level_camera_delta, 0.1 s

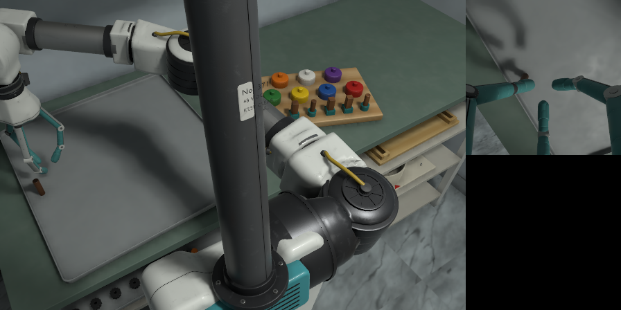R -422 735 648, 2 100 -1, 93 -2 -37, 26, tips 0 -20 200, 17 10 200, -17 10 200. Base. Camera 836, 0 74 67, 100 0 0

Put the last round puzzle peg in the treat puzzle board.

R467518487501500502501i500500500m500500500 B500500500
